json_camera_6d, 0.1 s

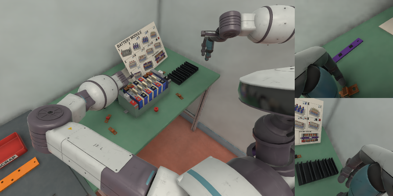R 326 -237 935, 2 66 75, 6 -75 66, 21, tips 21 37 154, 34 79 155, 9 79 155. L -225 -7 1118, 2 66 75, 81 43 -39, 15, tips 21 -33 153, 23 -83 155, 8 -54 93. Base. Camera 850, -2 -66 -75
{"right": {"position": [0.326, -0.237, 0.935], "rotation": [-0.998, -0.026, 0.055, 0.056, -0.746, 0.663], "gripper": 0.021, "thumb": [0.021, 0.037, 0.154], "index": [0.034, 0.079, 0.155], "middle": [0.009, 0.079, 0.155]}, "left": {"position": [-0.225, -0.007, 1.118], "rotation": [0.581, -0.618, 0.529, 0.814, 0.428, -0.393], "gripper": 0.015, "thumb": [0.021, -0.033, 0.153], "index": [0.023, -0.083, 0.155], "middle": [0.008, -0.054, 0.093]}, "base": [0.000, 0.000, 0.000]}

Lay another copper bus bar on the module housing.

{"right": {"position": [0.325, -0.237, 0.935], "rotation": [-0.998, -0.026, 0.055, 0.056, -0.746, 0.663], "gripper": 0.021, "thumb": [0.021, 0.037, 0.154], "index": [0.034, 0.079, 0.155], "middle": [0.009, 0.079, 0.155]}, "left": {"position": [-0.224, -0.006, 1.120], "rotation": [0.582, -0.618, 0.529, 0.813, 0.429, -0.394], "gripper": 0.010, "thumb": [0.021, -0.038, 0.153], "index": [0.023, -0.079, 0.155], "middle": [0.008, -0.054, 0.093]}, "base": [0.000, 0.000, 0.000]}
